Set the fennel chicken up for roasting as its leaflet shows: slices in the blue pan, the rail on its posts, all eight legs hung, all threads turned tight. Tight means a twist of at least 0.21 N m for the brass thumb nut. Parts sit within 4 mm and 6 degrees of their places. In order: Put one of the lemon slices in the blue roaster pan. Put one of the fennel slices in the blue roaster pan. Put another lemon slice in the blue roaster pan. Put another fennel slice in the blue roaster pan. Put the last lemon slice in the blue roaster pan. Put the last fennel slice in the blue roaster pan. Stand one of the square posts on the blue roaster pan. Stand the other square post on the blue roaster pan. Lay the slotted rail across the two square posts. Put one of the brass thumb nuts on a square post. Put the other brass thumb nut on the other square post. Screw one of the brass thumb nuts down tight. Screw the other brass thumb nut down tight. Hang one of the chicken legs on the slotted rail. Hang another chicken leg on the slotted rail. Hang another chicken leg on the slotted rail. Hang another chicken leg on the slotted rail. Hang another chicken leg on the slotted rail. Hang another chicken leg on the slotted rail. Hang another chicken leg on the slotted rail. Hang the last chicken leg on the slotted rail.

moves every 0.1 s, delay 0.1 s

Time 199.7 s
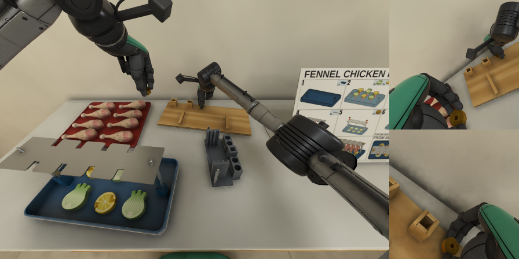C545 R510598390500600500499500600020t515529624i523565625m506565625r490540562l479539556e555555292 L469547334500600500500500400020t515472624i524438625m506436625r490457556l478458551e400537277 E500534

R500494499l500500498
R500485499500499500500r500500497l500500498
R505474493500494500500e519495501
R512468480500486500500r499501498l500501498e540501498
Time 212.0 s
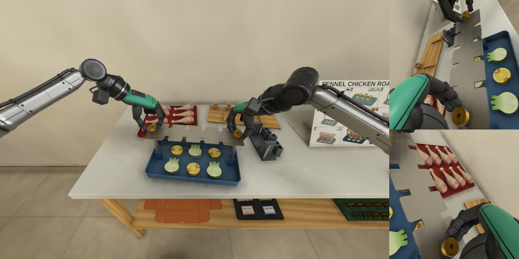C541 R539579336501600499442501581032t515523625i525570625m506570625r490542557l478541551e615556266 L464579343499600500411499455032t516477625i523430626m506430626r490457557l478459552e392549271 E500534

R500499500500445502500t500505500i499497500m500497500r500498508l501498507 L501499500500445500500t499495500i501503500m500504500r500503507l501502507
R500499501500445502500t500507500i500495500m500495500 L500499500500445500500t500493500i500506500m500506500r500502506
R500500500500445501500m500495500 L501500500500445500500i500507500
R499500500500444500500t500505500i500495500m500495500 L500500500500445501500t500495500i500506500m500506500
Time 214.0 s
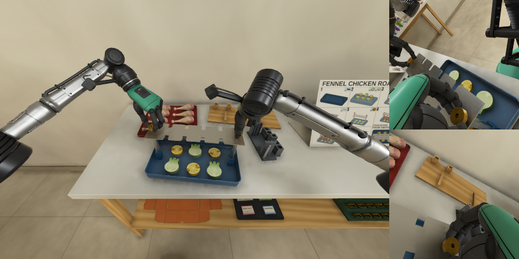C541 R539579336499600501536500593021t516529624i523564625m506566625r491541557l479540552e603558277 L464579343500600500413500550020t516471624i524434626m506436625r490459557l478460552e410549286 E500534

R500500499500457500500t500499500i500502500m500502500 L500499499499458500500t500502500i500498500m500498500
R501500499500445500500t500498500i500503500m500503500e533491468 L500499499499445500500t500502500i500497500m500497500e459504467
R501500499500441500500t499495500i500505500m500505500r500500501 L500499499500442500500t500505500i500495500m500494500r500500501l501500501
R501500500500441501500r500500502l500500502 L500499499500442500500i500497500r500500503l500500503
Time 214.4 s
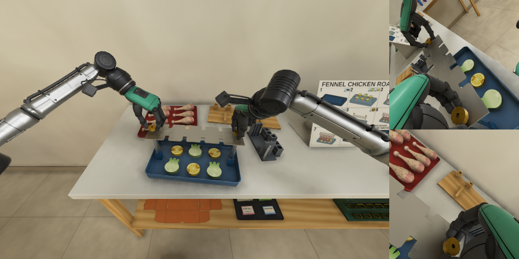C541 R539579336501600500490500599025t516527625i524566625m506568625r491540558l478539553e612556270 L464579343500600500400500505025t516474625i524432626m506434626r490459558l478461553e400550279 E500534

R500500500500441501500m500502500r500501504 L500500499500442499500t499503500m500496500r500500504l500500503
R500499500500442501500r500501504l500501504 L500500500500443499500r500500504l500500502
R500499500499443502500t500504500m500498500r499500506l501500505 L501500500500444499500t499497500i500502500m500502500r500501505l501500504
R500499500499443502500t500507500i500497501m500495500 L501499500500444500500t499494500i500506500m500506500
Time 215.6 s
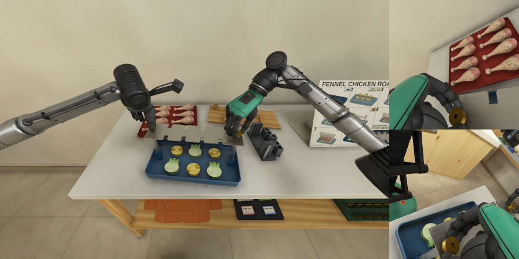C541 R539579336500600500414500450021t516530624i523565625m506566625r490540565l479539558e597556283 L465579343501600500536500407021t514471624i524435625m506435625r490460564l479461558e399548278 E500534

Rl501501498 Lr500500497l500500498
Rr500500497l501501498 Lr500500497l500500498
R499499500t499506499r500500497l500500498 Lt502493499i500504499m500503499l500500498
Lt502495499i500503499m500502499r499499497l500499498
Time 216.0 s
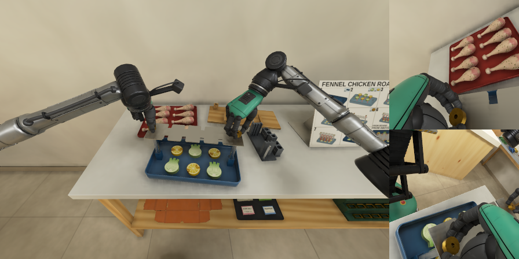C541 R539579336500600500414500450021t516530624i523565625m506566625r490540561l479540555e597556283 L464579343500600500535500407021t514471624i523436625m506435625r491460560l479460554e399548279 E500534

Ri500498499r500501498l500501498
R500499500 Lt501494499l500499499
Lr500498500
R500499500500508500500r500502499 L500499500500508500500
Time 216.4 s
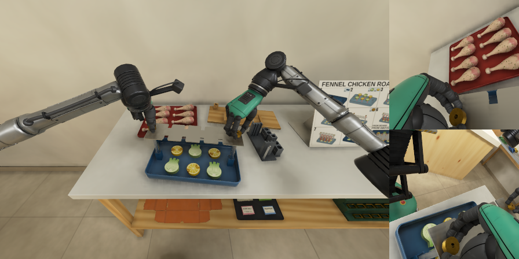C541 R539579336500600500414500450021t516529624i523565625m506566625r490541558l479541552e597556284 L464579343500600500535500406021t514472624i524436625m506435625r490459557l478459552e399548279 E500534

R500499500500529500500e522502483 L500499500500528500500
R500499500501547500500 L499500500500546500500
R500499499501554500500 L499499498501555500500t500493498i499504499m500503499r500500499e473495472
R500499499500555500500t501508498i500498500m500496499 L499499499501556499500t500492498
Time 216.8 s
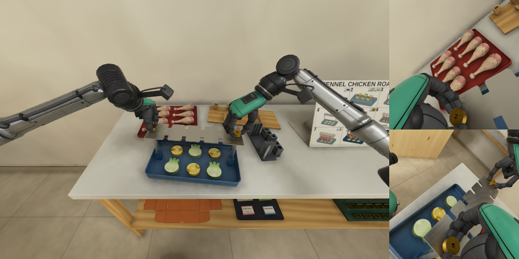C541 R539579336501600500400501492021t514530624i524565625m506566625r490542557l479541552e604556278 L465579343499600499492499400021t516471624i524435625m506435625r490458558l479459552e394548273 E500534

R500499500500556501500t501509498i500497500m500495499r500501499l500500499 L499499501501556499500t500491498i499505499r500499499l500499499
R500499501501556500500 L499499502501556499500
R500499500501556500500i499496499m499494498 L500499501501556499500m500503499r500499499
R500499500500556500500t502509498 L500499501501555498500t499492498
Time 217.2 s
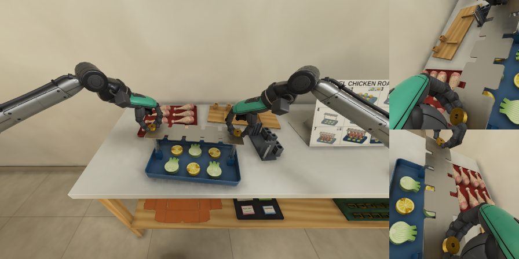C541 R539579336501600500424501565020t514530624i524565625m507567625r490543557l478541551e615555267 L464579343499600500423499436020t516471624i524435625m506435625r490457557l478458551e389547268 E500534

R500499501500556501500r499500499e494498509 L500499501500555499500
R500499501501556500500 L501499501500556499500
R500499501501556500500 L501499500500557499500e538497534
R500498500500547499500t501506498i500498499m500497499 L501499500500548499500t499495498i500503499m500502499
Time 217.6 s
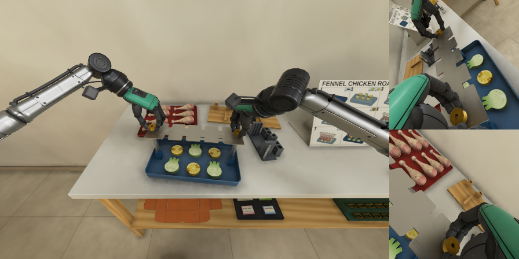C541 R539579336500600500492500600020t515530624i523564625m506566625r490543556l478541551e613555269 L464579343500600500400500508020t516471624i524435625m506435625r490457556l478458551e398549277 E500534

R500498500500526499500t500501500i500499500m500499500 L501499500500526500500t500499500i500501500m500501500
R500499500500500499500t500499500i500501500m500501500 L501499500500500501500t500501500i500499500m500499500
R500500499499472499500t500499500i500502500m500502500 L500499499500472501500t500501500i500498500m500498500
R500500499499454500500t500499500i500503500m500503500 L499499499500454500500t500502500i500497500m500497500
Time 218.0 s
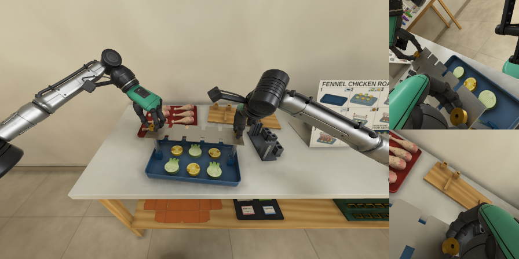C541 R539579336500600501516499599023t514528625i524565625m506567625r489543556l478541551e607556275 L465579343500600500405500532023t516472625i524434626m506435625r490457556l478458551e406548284 E500534

R501500499500446500500t500498500i500504500m500503500 L499499499500446500500t500502500i500497500m500497500e463498467
R501500500500444501500t500494500i500505501m500504500r501499502l500500502 L500499499499445500500t500505500i500496500m500496500r500502502l500501502
R501500500500444501500m500502500r500499504l500499503 L501499499500445499500t499504500r500501503l500502503
R501500500500445501500t500497500i500502500r501497505 L501500500500445499500r500502507l501502506
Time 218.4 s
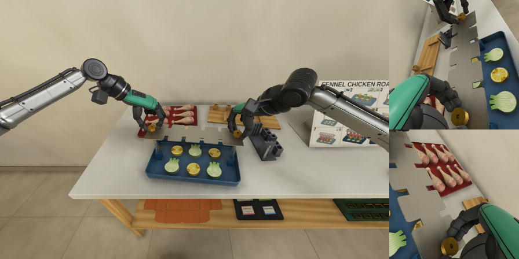C541 R539579336501600500445501583031t515524625i524570626m506571625r490542557l478541552e616554266 L464579343499600499409499459030t516476624i524430625m506431625r490458557l478459552e393548273 E500534

R500500500500445501500r500498506l501498505 L500500499500445499500m500499500l500501504
R499499500499444501500t500507500i500494500m500495500r500499506l501499506 L500500499500445500500t499494500i500505500m500504500r500501506l501501505
R499499500499444501500i500495500l501499505 L501500500500445500500
R499500500499444501500t500506500i500495500m500495500 L501500501500445500500i499505500m500504500e518499522
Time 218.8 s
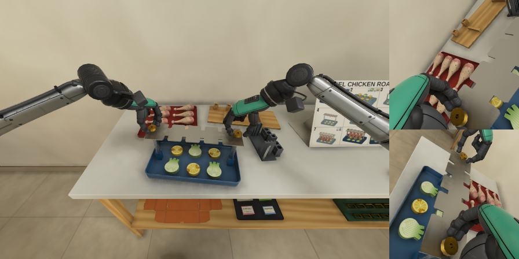C541 R539579336501600500402501520028t515525625i524568626m506569625r490540565l479539558e612556270 L464579343500600499464500407028t515475624i524431626m506431625r490459565l479461558e389546268 E500534

R500500500499445501500t500501500i500496500m500495500r500500501 L501500500500445501500t501500500i499505500m500504500l500500501
R499500500499461501500t501505498i500498499m500499499l500500499 L500499500500461501500t501499500i500501500m501500500
R499499500500503500500t501509497i499496498m500498498r500500497l500500498e503497499 L500499500500502501500t501494498i500502499m500501499r500500499l500500499
R500499499500540499500t500511497i499496498m500498498l501500497e528499476 L499500500500539501500t501489498i500503499m500503499r500500497l501500497
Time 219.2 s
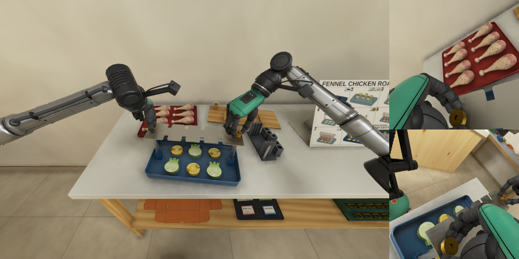C541 R539579336499600500408499461022t515527625i524565626m506564625r490540566l479539560e600556281 L465579343501600500524500403023t515473625i523436626m506434625r490459566l479461560e396546276 E500534

R501499498500557499500i499495499r500500497 L499499498501557501500t501490498
R500499498500559500500t502508498m500497499r500500497l501501497 L499498499501559500500t499491498i499503499m500504499r500500497l501500497
R500499500500558500500i499494499r500500497 L499499501501558500500i499505499m500506498r500500497l500500497
R500499501500557500500t503508498l500500498 L499498502501557499500t498492498
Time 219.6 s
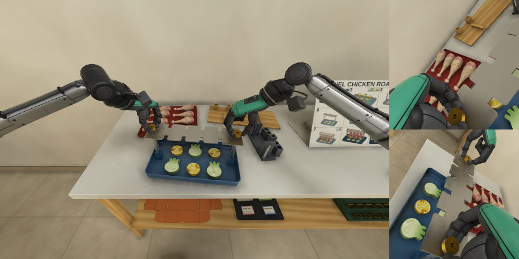C541 R539579336501600500406501535020t513530624i524565625m506565624r490540562l479540556e612555271 L465580343499600499451499413019t517469624i524436625m506434625r490460562l479461556e389546269 E500534

R500499501501557500500r500500497l500500498 L499498501501557499500r500500497l500500498
R499499500501556500500 L500498501501557499500r500500497l500499498e517504520
R499499500501557500500t503508498r500501497l500501498 L500498501500558499500
R499498501501558500500 L501498501500559499500t498490497r499499498l500499498
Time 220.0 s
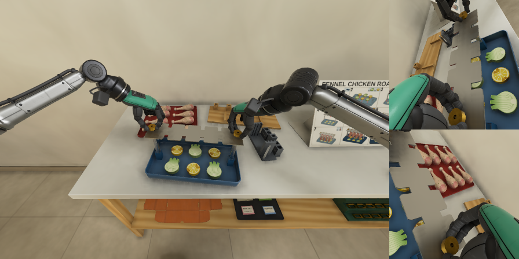C541 R539579336501600499459501591020t514530624i524565625m506564624r490540559l479540553e616553266 L464580343499600500403499474019t517470624i523437625m507435625r491460559l479460553e392548272 E500534

R500498501501559500500e470503532 L502499501500560499500
R499498500500554500500t502506499i499496499m500499500l500500499 L502498501500554499500t498493498i500503499m500503499
R499499500500533499500t501502500i500499500l500500501 L502498500500533499500t499498500i500501500m500501500r501500500l500500501
R499499500500506499500t500499500i500501500m500501500r500500501l500500501 L502499500500507500500t500501500i500499500m500499500r501501501
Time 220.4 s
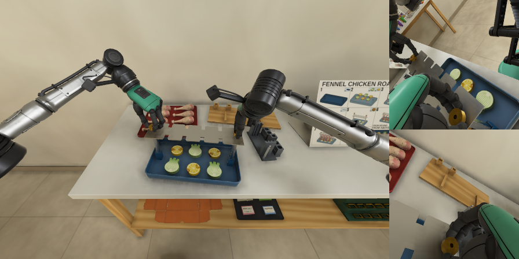C541 R539579336499600500534500594021t514529624i524565625m506564624r490541557l478540552e606555276 L464579343500600500412500548020t517471624i524437625m507435625r490459557l478460552e407548285 E500534

R500499499499476499500i500502500m500502500 L501499499500477500500t500501500i500499500m500499500e480501487
R500500499499454500500t501499500i500503500m500503500 L500499500500455500500t499502500i500498500m500498500
R501500499499443500500t500498500i500503500m500503500 L499499499500444500500t499502500i500497500m500497500
R501500499500441501500t500496500i500504500m500504500e526491471 L500498500500442499500t499505500i499493500m500494500r500500502l500500501
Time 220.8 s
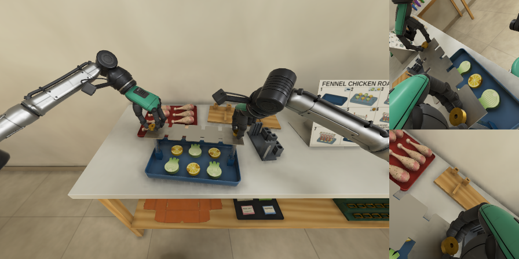C541 R539579336501600499496501600025t514527624i524568625m506567624r490541558l478540553e610555273 L464579343499600500401499512024t517473625i524434626m507433625r491460558l478460553e402548281 E500534

R501500500500442501500m500502500r500499501l500499501 L500499500500443499500i499494500m500495500r499500503l501501504
R500499500500443501500m500502501r500498503l501498503 L500500499500444499500i500496500m500498500r499501504
R500499500500444502500t501498500r500498503 L501500499500445499500t499502500r500501503l500500503
R500500500500444502500t501503500i500497500m500499501r500500507l501500505 L501500499500445500500t499496500i500503500m500503500r500500505l500500504
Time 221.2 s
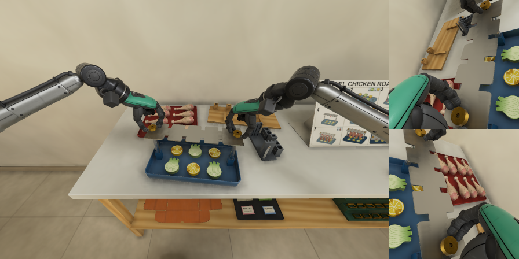C541 R539579336502600500425501566032t514524624i524571625m506570625r490539560l479539555e616553266 L464579343500600500423500436034t516477625i523428626m507428625r490460562l479461556e390547269 E500534

R500500500500443502500t501505500i500495500m500495500 L501500500500444500500t499494500i500505500m500505500e503494505
R499500500499442501500i500495500 L501500500500443500500i500505500m500505500
R499499500499441501500t500504500i500494500m500495500l500500501 L501499501500442500500t500494500i500506500m500505500
R499500500499444501500t500504500m500496500 L500500500500444501500t500498500i500503500
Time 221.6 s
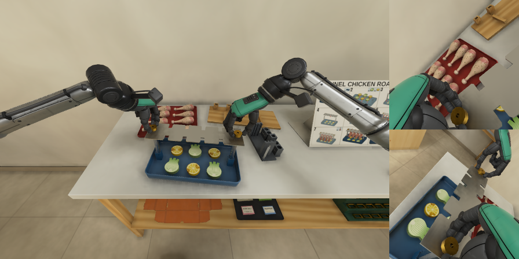C541 R539579336501600500400501492023t515527624i524566626m506566625r490540566l479539559e609555274 L464580343501600500491500400024t515472625i524433626m507433625r490460566l479461560e390545270 E500534

R499499500499462501500t500503499i500499499m500498499r500501499 L500500500500462501500t501496498i500502499m500502499r500500499l500500499
R499500499500484500500t500507498i499498499m500497498r500500498l500500498 L500500500500483501500t502491497i499503498m499503498r500500497l500500497
R500500499500497499500t499510497i499497499m500497498r500500497 L500499499t503489497i499504499l501500497
Rr500500497l501500497 Lr500500497
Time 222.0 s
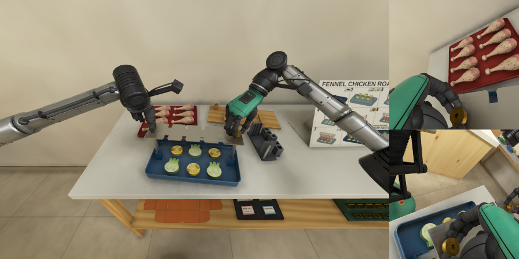C541 R539579336499600500413499450021t517528624i524564625m506565625r490540565l479539559e598554283 L464580343501600501535500406021t514472624i524435625m506435625r490460565l479461559e398546278 E500534

Ri500496499m500495499r500500497 Lm500503499r500500497l501499498
Rr500500497l501501497 Li499506498l500500498
Rr500500497 Lr500500497l500500498
Lr500500497l500500498
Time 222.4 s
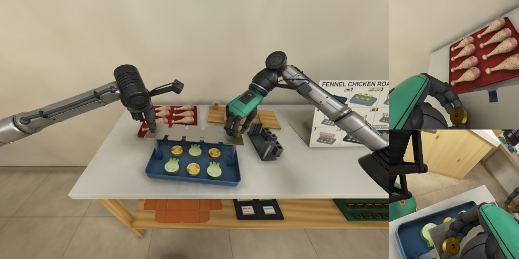C541 R539579336500600500413500450020t516529624i524564625m506565625r491540561l480540555e598554283 L464579343500600501535500406020t514470624i523435625m506435625r490460561l479460555e399546278 E500534

Rt498509498m500495498r499500497l500500498
Li500505499r500499497l500499498
hold
Rr500501498l500501498
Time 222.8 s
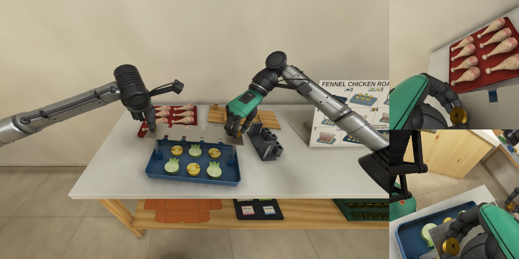C541 R539579336500600500413500450020t516529624i524564625m506565625r490540558l479540553e598554283 L464579343500600500535500406020t514470624i524434625m506435625r490460558l479460553e399546278 E500534

Lr500499499l500499498
R500499500500509500500 L501499500500510500500e494496495
R500500500500530500500r500502499l500501499 L501499500500530500500
R500500500500548500500e534502471 L500498500500548500500r499498499
R500499499500555500500 L500498499500555500500
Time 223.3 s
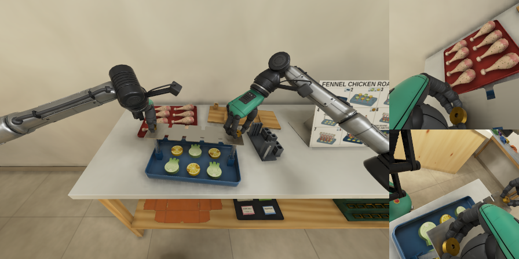C541 R539579336500600500406500466020t514529624i524563625m506565625r490541556l479541551e601555280 L465580343500600500518500402020t515470624i524435625m506436624r490459557l478458551e396545275 E500534

R501499500501555500500 L500498500501555499500
R501500501501555500500 L500498501501555499500
R500499501500556500500t502509498r499501500 L500498501501555499500
R500499500500556501500 L500498501501556499500
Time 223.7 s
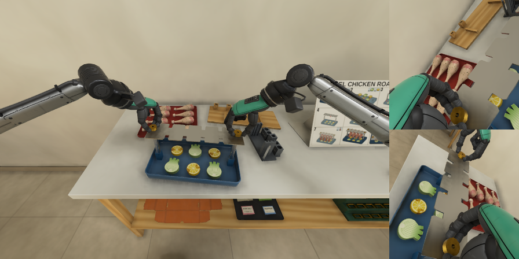C541 R539579336501600500409501542020t514529624i524563625m506565625r490542556l478542551e614554268 L465580343499600500444499417020t516470624i524434625m506436624r490457556l478458551e389545268 E500534

R501499500500556501500 L500498501500556499500e516504519
R501499501501556500500 L500498500500556499500t499491498i499507499m500502500
R500499501500556499500 L501498500500556500500
R500499500500556499500e474503530 L501499499501556500500
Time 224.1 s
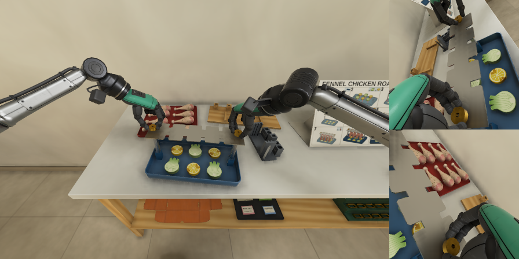C541 R539579336500600500466500594020t514529624i524563625m506565625r490543556l478542551e616553267 L464579343500600500402500481020t516470624i524434626m506436625r490457556l478458551e395547274 E500534

R500499500500546500500t501505499i500499500m500497499 L501499499500545500500t500495499i499504499
R500499500501524499500t500501500i500499500m500499500 L501499499500524500500t500499500i500500499m500500499
R500499499500497499500t500499500i500501500m500501500 L500499498500497501500t501501500i500499500m500499500
R500500499499470499500t500499500i500502500m500502500 L499499498500470501500t500501500i500498500m500497500e476500482
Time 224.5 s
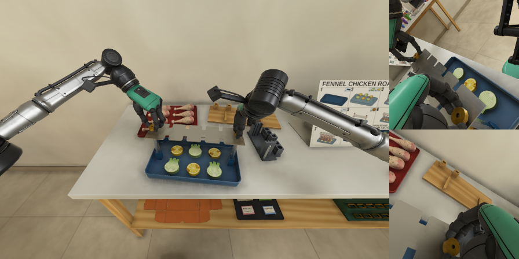C541 R539579336499600500523500597020t514529624i524563625m506565625r490543556l478542551e607554276 L465579343501600500408501539020t516471625i524434626m506436625r490457556l478458551e407547284 E500534

R501500499499452500500t500498500i500503500m500503500 L499499499499452501500t500501499i500497500m500497500
R501500499500445500500t500498500i500503500m500503500 L499499499499445500500t500502500i500497500m500497500
R501500499500444501500t500495500i500505500m500504500r500499502l500499501 L500500499499445500500t500505499i500495499m500496500r500501502l500501501
R500500500500444501500t500496500i500505500r500500504l501498505 L500501499500445500500t500505500i500497500r500502506l501502505
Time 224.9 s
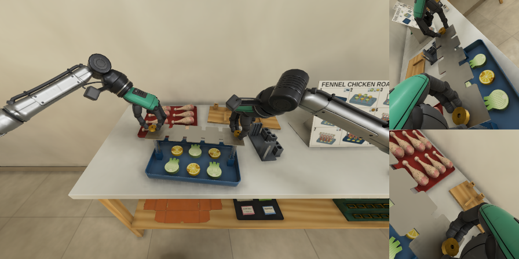C541 R539579336501600500470501595026t514526624i524566625m506568626r490543556l478542551e615553268 L464579344500600500401500485026t516473624i524431626m506433625r490457556l478458551e395548275 E500534

R500500501500444501500t500498500r500499504l500498504 L500501500500445500500m500497500r500501505l500501504
R500500501500444501500r500498506l500500504 L500500499500445500500t499501500r500501503l501501506e491491491
R500500500499445501500t501506500i500496500m500494500r500498506l500499505 L501500500500445500500t499495500i500505500m500504500r500501506l500501505
R500499500499445501500 L501500500500445500500i500506499r500501505l501501504
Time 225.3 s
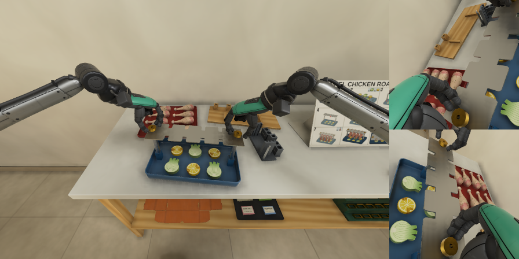C541 R539579336501600501411501546033t514522624i524571625m506571626r490541561l478540555e615553268 L464579343500600499440499420034t516478624i524428626m506429625r490459561l478460555e389545267 E500534

R500499500499444501500t500506500i500496500m500494500l501499503e469500532 L501500500500445500500i500506499
R499500500499444501500t500505500i500496500m500496500 L500500500500444501500t500501500i500505500m500504500
R499499499499465501500t500499500i500496500m500499500 L500500500500464501500m500504500
R499499499499507500500t500503499i499498500m500498499 L500500500501507501500t500499500i500499500m500499500
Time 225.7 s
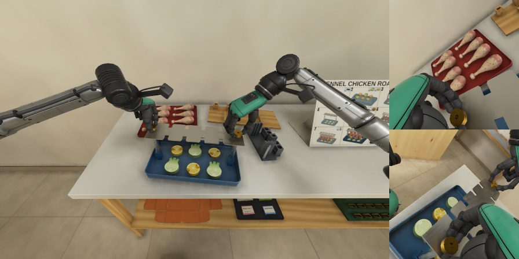C541 R539579336500600501404500470022t515528625i524567625m506564626r490540566l479539559e603554280 L465579343501600500514500401024t515474624i524435625m506434625r490460566l479461559e394544275 E500534

R500499499500542499500t500508497i499498499m500497498r500500498l500501498 L499500499500542501500t501493499i499500499m500501499r500500499l500500499e479496478
R501499498500557499500t501511497i499498499m500496498r500500497l501500497 L499498498501557501500t501489498i499502499m500502499r500500497l500500497
R500499499500558500500i499497499l501501497e532494467 L499497499501558500500t501489498i499504499m500504499l501500497
R500499500500556501500i499496499r500500497l501501498 L499498501501557500500t500492498r500500497
